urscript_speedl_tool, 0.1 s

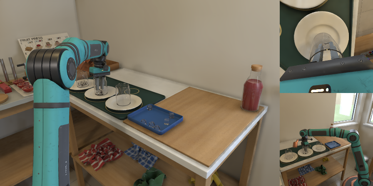R -250 447 1135, -11 99 -8, -70 -14 -70, 22. Camera 500, -2 40 92, 100 4 0

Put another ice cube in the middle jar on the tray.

speedl(in_tool([0.000, 0.000, 0.000, 0.00, 0.00, 0.00]), a=5)
rq_move(204)
